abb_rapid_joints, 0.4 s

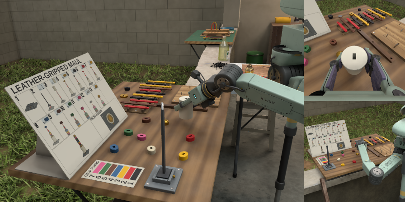R joints -100 84 76 136 68 55 20, 617 28 76, 47 -63 -62, -80 -60 0, 50. Torso joints 606. Base. Camera 735 983 492, 0 -92 -38, -100 1 -4
MoveAbsJ [-99.6,84.1,75.8,135.9,67.6,54.6,20.4], vmax, fine, tool0;
g_MoveTo 49.9;
Set_torso [606.4];
Set_base [0.0,0.0,0.0];

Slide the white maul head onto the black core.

MoveAbsJ [-95.5,97.8,72.5,130.2,77.5,46.4,-5.6], vmax, fine, tool0;
g_MoveTo 40.6;
